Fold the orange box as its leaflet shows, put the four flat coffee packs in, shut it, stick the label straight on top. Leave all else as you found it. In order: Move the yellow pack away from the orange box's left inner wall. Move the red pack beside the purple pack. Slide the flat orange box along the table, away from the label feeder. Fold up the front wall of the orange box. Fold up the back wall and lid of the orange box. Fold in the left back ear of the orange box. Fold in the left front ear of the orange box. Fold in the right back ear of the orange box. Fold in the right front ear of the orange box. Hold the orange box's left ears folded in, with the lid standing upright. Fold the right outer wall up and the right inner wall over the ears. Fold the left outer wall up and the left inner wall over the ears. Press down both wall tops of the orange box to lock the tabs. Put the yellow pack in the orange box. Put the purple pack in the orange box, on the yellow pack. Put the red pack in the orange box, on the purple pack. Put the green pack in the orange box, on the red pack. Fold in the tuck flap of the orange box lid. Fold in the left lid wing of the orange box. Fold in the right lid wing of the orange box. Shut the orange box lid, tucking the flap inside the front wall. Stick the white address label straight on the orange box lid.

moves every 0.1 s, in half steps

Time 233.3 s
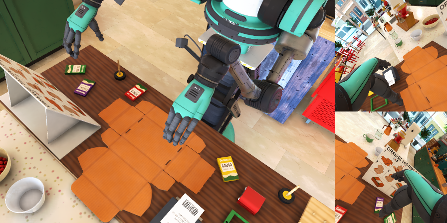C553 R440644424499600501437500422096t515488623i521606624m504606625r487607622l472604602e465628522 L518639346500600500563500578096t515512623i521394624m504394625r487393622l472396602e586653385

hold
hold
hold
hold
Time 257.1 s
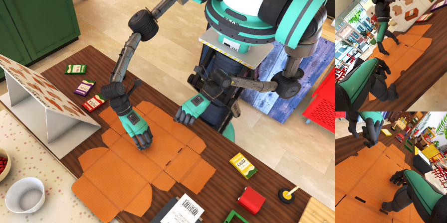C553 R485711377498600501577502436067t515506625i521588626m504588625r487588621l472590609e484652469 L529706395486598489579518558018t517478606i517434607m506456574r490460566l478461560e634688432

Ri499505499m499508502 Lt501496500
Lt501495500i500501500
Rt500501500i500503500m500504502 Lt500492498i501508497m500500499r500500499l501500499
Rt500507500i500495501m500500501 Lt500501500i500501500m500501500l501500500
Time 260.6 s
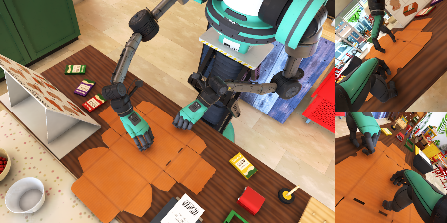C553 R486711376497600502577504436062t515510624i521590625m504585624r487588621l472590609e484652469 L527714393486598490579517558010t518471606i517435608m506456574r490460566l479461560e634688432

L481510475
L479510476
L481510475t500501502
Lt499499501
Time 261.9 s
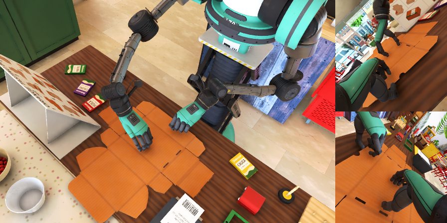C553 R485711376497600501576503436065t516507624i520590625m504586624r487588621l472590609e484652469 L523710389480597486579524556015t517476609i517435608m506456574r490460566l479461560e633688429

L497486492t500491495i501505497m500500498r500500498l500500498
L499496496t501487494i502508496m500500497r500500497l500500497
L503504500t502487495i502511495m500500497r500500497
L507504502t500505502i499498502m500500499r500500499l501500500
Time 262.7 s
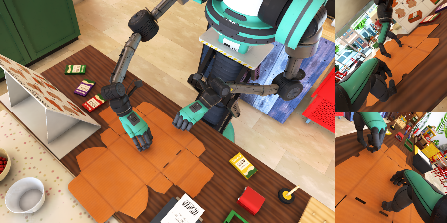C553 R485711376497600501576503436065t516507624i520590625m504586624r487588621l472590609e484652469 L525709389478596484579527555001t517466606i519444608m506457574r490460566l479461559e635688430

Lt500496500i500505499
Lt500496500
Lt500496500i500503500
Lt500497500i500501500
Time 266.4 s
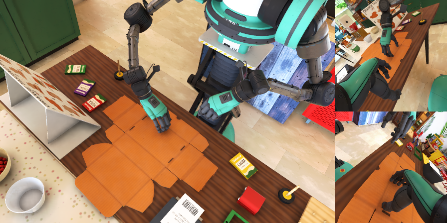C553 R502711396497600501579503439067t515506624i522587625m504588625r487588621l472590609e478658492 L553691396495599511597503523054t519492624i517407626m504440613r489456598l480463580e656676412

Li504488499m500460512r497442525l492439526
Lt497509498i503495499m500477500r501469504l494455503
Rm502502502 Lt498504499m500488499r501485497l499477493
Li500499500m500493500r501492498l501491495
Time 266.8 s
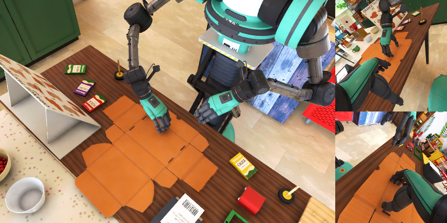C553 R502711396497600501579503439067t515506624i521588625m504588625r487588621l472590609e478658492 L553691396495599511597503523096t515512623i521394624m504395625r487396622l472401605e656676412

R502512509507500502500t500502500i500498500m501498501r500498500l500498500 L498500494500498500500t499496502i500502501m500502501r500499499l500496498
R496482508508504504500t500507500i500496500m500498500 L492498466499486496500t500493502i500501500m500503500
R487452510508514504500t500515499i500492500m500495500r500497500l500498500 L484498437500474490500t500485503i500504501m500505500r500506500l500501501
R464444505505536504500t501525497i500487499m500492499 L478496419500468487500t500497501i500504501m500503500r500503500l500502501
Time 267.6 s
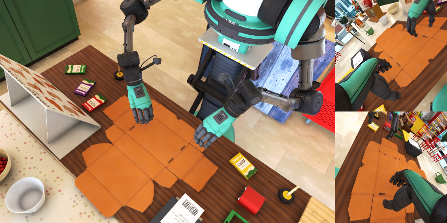C553 R487701400499600510537510407054t515513624i521582625m504582625r488583621l473584609e473654500 L547690370504599511583491555077t515497625i521405625m504406625r487405622l473407608e640677401

R433492508506570501500t500499500i500499500m500499500r500499500 L478496416497466487500t500496499i500509500m500507500r500511500l500506502
R433492508506570501500 L478496416499468488500t500497500i500512500m500510500r500511500l500504501
R433492508506570501500t500501500i500499500m500499500r500499500l500499500 L475500418499470488500t500496500i500511500m500505500r500504500l500506501
R434492510506570501500t500501500 L467510424498480491500t500495500i500505500m500505500r500504500l500505500
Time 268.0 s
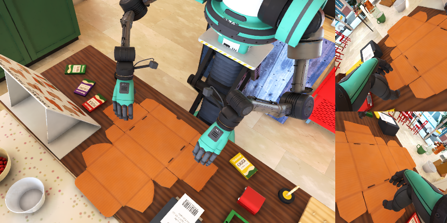C553 R474700401504599512489512401055t515512624i521582625m504582625r488582621l473584609e472652504 L543690353510599512568484572059t515492624i521418625m504416625r487416622l472414609e628675394

R433492508506570501500r500498500 L458520429496488495500i500502500m500504500r500503500l500505500
R432494509506570501500t500505500i500497500m500499500r500499500l500499500 L451530436t500499500i500501500m500501500
R435500507506568501500t500501500i500499500m500498500r500499500e497496487 L451536442t500490500i500507500m500503500
R442524499506554501500t500505500i500497500 L455550451498500501500t500498500i500501500m500501500
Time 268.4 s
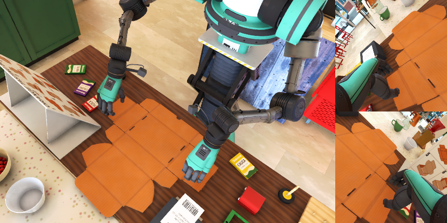C553 R462699403509599512449515415051t515515624i521580625m504581625r488581621l472583609e472652504 L534695342511599512565484574053t515488624i521421625m504418625r487419622l472418609e617672390

R454548492504538502500t500499500i500501500m500499500 L465560461t500493500i500503500m500503500
R474554492503520500500 L481558479t500503500i500497500m499500500
R492544496i500501500 L494544492
R500536500 L501536502m500499500
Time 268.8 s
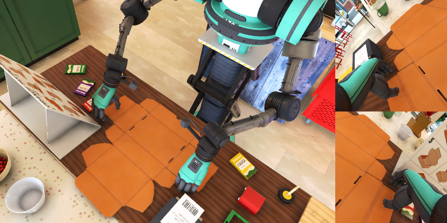C553 R456709401511599512435516426051t515514624i521580625m504580625r488581621l472583609e474655500 L530706336511599512565484574051t515486624i521420625m504420625r487419622l472418609e612671390

R502530503t500499500 L501530504
R501520502 L500520503
L501514502
Li500499500
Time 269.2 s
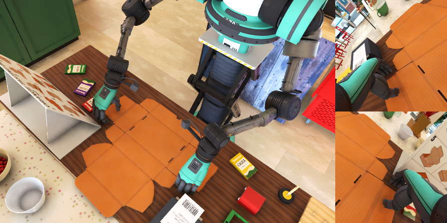C553 R456710401509599511434514426051t515514624i521579625m504580625r488581621l472583609e474656500 L530708336509599510565486575051t515487624i521421625m504420625r487419622l472418609e613672391

Ri500501501m500501501
Li500498500
R504512505i500502501m500502501 L502510503
R506508508 L505504506i500497501
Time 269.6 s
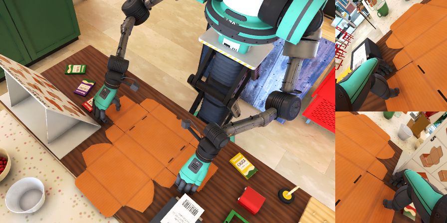C553 R456710401509599510434514426051t515514624i521579626m504580625r488581621l472583609e474656500 L530708336509599510565486575052t515487624i521420625m504420625r487419622l472418609e613672391

R513506513i501502500m500502500 L511502514
R520506523 L520502523
R525506529503498498500 L526504531
R526506533i500497500 L528504534i501503500
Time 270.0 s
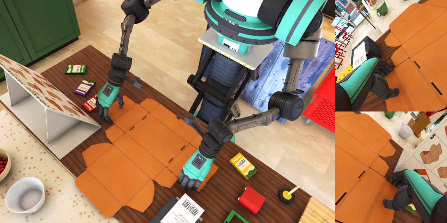C553 R459710405510599511435514426054t515514624i522583626m504582625r488581621l472583609e474656504 L533708341509599511565486575054t515487624i521417626m504419625r487419622l472418609e617674392

R526506531504498499500m500499500 L528504534503498498500
R525506529504498499500i500497500 L529504531i500503500m500501500
R525506529i500497500 L527504529i500503500
R526504531503498498500i499496500m500499500 L527504532
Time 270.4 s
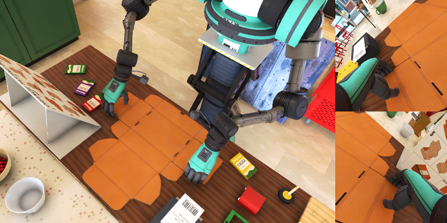C553 R464710411509599511435514425053t515513624i522582625m504581625r488581621l472583609e474655509 L538708347509599511564485575053t515487624i521419626m504420625r487419622l472418609e623676395

R526504531 L528504534502498499500i500503500
R526504531502496499500m500499500 L528504534
R524504532i500497500 L527504532
R525504529 L527504532
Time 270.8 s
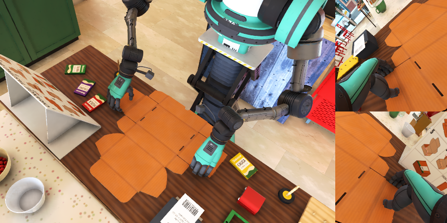C553 R468710416509599511436514424052t515513624i521580625m504580625r488581621l472583609e474654515 L543708352509599511564486576052t515487624i521420626m504420625r487419622l472418609e629678399

R522484519502492499500t500499500i500499500r500501500l500501500 L521484527
R520450497500478497500e487474503 L506452518500504500500i499502499
R523434477497456500500t500497500i500503500m500503500r500502500l500502500 L498434527496512505500i499500499
R538452468493434500500t500498500i500504500 L500446556493522510500i500499500
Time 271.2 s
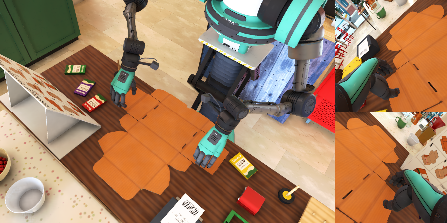C553 R473701415507599512453514413054t515512624i521580625m504582625r488582621l472585609e472650517 L545699358507599509568488573051t515487624i521421625m504420625r487419622l472418609e632678399

R553478470490422500500t500497500i500505500m500504500r500503500l500503500 L509468584490528513500i500498500
R558486471487418500500l500502500 L510476596489532516500
R555486470487416500500t500496500i500504500m500503500r500504500l500503500 L510480596489534516500
R554488469487416500500 L509480594489534516500
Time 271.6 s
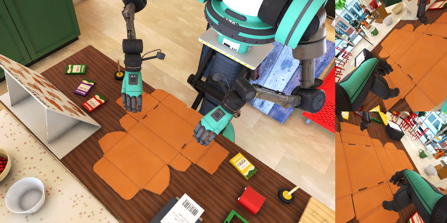C553 R484699409501600507509507401062t515509624i521585626m504585625r487586621l472588609e471649514 L546695377498600500583502556052t515487624i521420625m504420625r487419622l472418609e643678405

R554490466487416500500t500496500i500503500m500504500r500503500l500503500 L508480592494534515500
R556490467487416500500i500502500r500502500 L509482591502538509500
R543490474489434499500m500502500 L506486571506532505500
R523494487494464499500 L504492538504518502500
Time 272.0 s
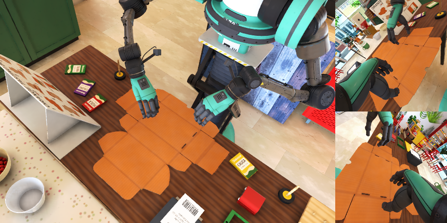C553 R493697404499600501554501416067t515506624i521588626m504588625r487588621l472591609e471651506 L547691392492600500593507537052t515487624i521420625m504420625r487419622l472418609e652676408

hold
hold
hold
hold
hold
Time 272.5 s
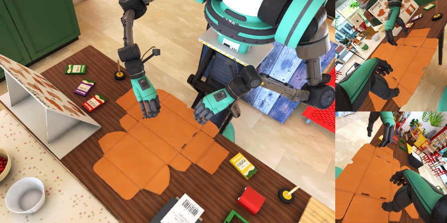C553 R494697403499600500558501418067t515506624i521588626m504588625r487588621l472590609e472651505 L547691394492600501593507535052t515487624i521420625m504420625r487419622l472418609e653676408

R513518485500486500500 L493520530506512511500
R525536471499472498500 L487542563505522524500
R534546462499464498500 L489556581493520540500
R530542464500466500500 L494554580479510551500
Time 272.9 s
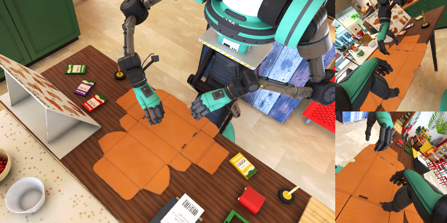C553 R497703398500600500570500428067t515506624i521588626m504588625r487588621l472590609e474655497 L545698403478597503595521525052t515487624i521420625m504420625r487419622l472418609e661674416

R520540477502478503500 L499544561476498541500
R508540491504490505500 L500536536480492523500
R502542499505498506500 L498530514486492518500
R500540500505500506500 L499530508492496519500
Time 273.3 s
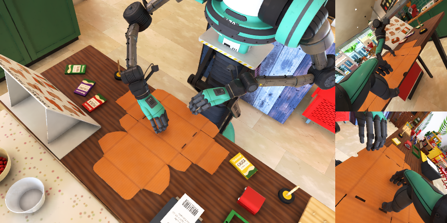C553 R500710396498600502577503436067t515506624i521588626m504588625r487588621l472590609e477657491 L544704411459591490588542523052t515487624i521420625m504420625r487419622l472418609e668673435

R500526500 L502520503495498514500
hold
Ri500502500
Rm500502501
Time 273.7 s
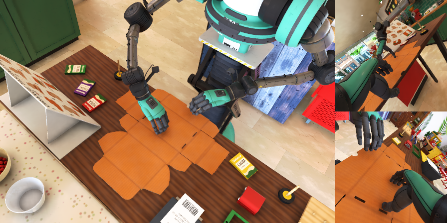C553 R500711395497600502577503436066t515506624i521586625m504586625r487588621l472590609e478657490 L544707411452587487584550522052t515487624i521420625m504420625r487419622l472418609e670671438

Ri500503500m500503501
L499500498
Ri499504501 L499502498
Rm499504502 L492512496
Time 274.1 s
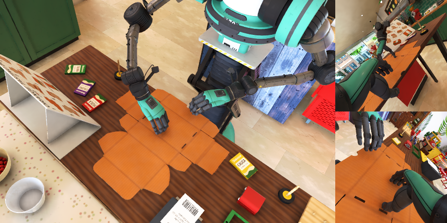C553 R500711395498600501577503436066t515505624i521586625m504587625r487588621l472590609e477657490 L543708412452587487584550523052t515487624i521420625m504420625r487419622l472418609e669672439

R498526501i499504501 L484522492
R498528501i499505500 L478520484
L475510477
Rm499505501 L474500469
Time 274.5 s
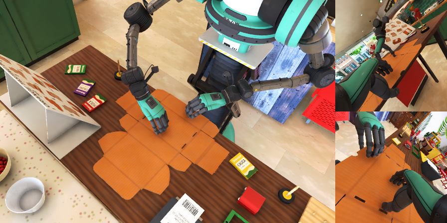C553 R500711395498600501577502436066t515505624i521586626m504587625r487588621l472590609e478657490 L539711409452587487584550522052t515487624i521420625m504420625r487419622l472418609e666675437

Ri500506500 L476494468500498500500t500499500r500501500l500501500
Rm499506502 L485482477500494500500t500495500i500503500m500501500r500506500l500506500
Ri500507500 L492468483500488500500t499485499i500506500m500503500
L492456483502474496500t500470495i500513499m500507499
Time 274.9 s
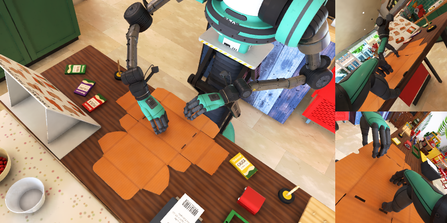C553 R500711395498600501577502436066t515505624i521587626m504587625r487588621l472590609e478657490 L537708406453587485583550526053t517489624i521422625m504421625r487424622l472422609e662677437

L489452479504462492500t501466493i500513498m500507498
L483452471506456491500t502463489i500515497m500508498e422528595
Rm500506501 L476458465504460489500t502475492i500509498e419528555
Rm500506501 L471464459506470491500t502485494i500503499m500502499e425530504
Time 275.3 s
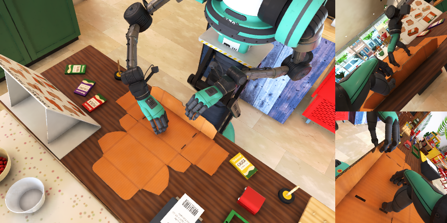C553 R500711395498600501577502436068t515505624i521589626m504588625r487588621l472590609e477658491 L535699400465590476575543551008t517458619i521440622m504431623r487425622l472423609e649682453

Ri500505499 L469472456504480492500t500497499i500496501m500498500e434530467
Rm500505502 L466484453505490494500t497520506i500492503m500501502r500506500l500506500e447528437
L465494451505496494500t497517506i500494503m500499502r500504500l500502500e456522423
Ri500503500 L465510451507500492500t497510504m500502502r500506500l500505500e462514418
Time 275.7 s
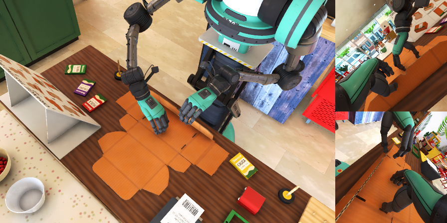C553 R500711395497600501577502436070t515505624i521592625m504588624r487588621l472590609e477658491 L529696392470593477573538557028t517474624i521432625m504430625r487429622l472427609e638687443

L469520456505500494500t499499500i500499500m500499500r500506500l500506500e471506426
Ri500499500 L478518469504500495500t499491498i500502499m500500499e484502452
Ri500499500 Lt498499500i500501500m500502500r500500499l500501500e494500479
Ri500498500m500507503 Li500500501r500498500
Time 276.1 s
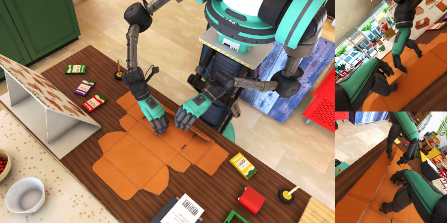C553 R500711395497600501577502436070t515505624i521592625m504587624r487588621l472590609e477658491 L525698388473594479574534558027t516473624i521433625m504430624r487434622l472432609e634688433

Lt498500500r500498500
Ri500497501 Lt497500500m500501500
Rt501501500i500496501m500508503 L507502502500496500500t498499500i500501500m500502500r500501500
L518496517500490500500e517498519
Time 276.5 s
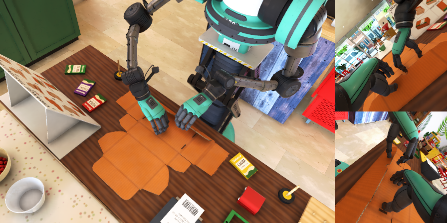C553 R500711395497600500577502436068t515505624i521591625m504587625r487588621l472590609e477658491 L526698389473594479573534559025t515473625i521433626m504433625r487433622l472431609e634688434

Rt500501500i500496500m500509503 L527496529498486501500t499498499i500502499m499500500r500502500l500502500e525496529
Ri500495500 L532500536498484501500t500493499i500505499m500501500r500506500l500506500e530494543
Rm500510503 L532506536497486502500t501493498e535490552
Ri500495500 L529510538495492506500e545484549
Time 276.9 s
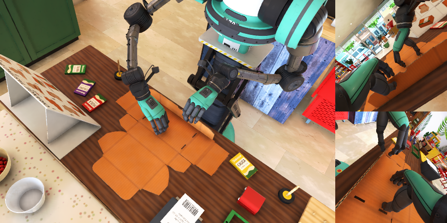C553 R500711395497600500577502436067t515506624i521589625m504586625r487588621l472590609e477658491 L532697395474593475567536565018t515468624i521437625m504434625r487438622l472435609e640687442

Rm499511503 L522516539490506510500t501496499i500502499m500501499r500502500l500503500e562476528
L514520542488524514500t500497500e576472497
Rm499511503 L507516532490528513500t500497500i500502500m500501500r500501500e565474480
L503510518t500496499i500502500m500501500e536486485
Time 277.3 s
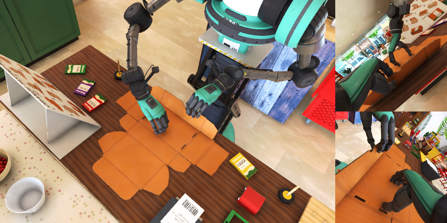C553 R500711395497600500577502436066t515506624i521586625m504587625r487588621l472590609e477658491 L536700404463588472571547553011t516464623i521440624m504435625r487440622l472438609e653682443

Rm499512503 Lt500504502i500498502m500500501r500503500l501503500
Lt499501502i500502501m500504501r500505500l501506500
Lr500505500
Ri500500501m499512502 Lt500496500i500506500m500505500r500506500l500506500
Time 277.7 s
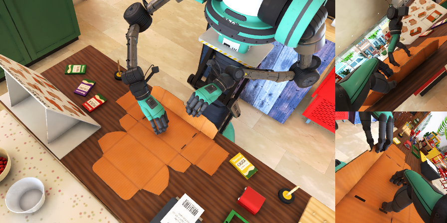C553 R500711395497600500577502436066t515506624i521586625m504587625r487588621l472590609e477658491 L535701404462588472571547553011t515465625i521441626m504438626r487444622l473443609e655681443

Rm499512502 Lt500495500i500506500m500506500r500505500
Ri500501500 Lt500495500i500506500m500506500
Ri500502500m499512502 Lt500496500i500506500m500506500
Lt500500499i500501499m500506499
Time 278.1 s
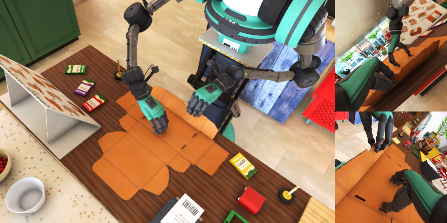C553 R500711395497600500577502436066t515506624i521586626m504588625r487588621l472590609e477658491 L536700404462588472571547553001t515462625i521445627m504446626r487449622l472447609e655682443

Ri500502500 Lt501488496i500508497m500503499r500503500l500503500
Lt503474489i499514494m500504497
Rm499512502 Lt505464482i498520491m501506496
Ri500503500 Lt504466482i498521490m501507495r501505497
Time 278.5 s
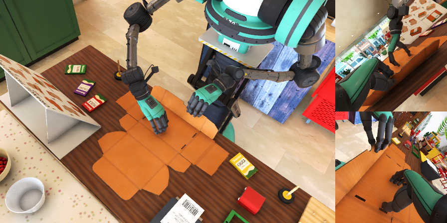C553 R500711395497600500577502436066t515506624i521586626m504588625r487588621l472590609e477658491 L536701404462588472571547553000t516459624i522445626m504448625r487450622l472450610e655682443

Lt503468483i497522490m501508496r501506497
hold
Ri500504500
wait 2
R494500495510500503500i500504500
R485476484512502499500i500505499e494480472
R468472459512502493500i500501500e503476445
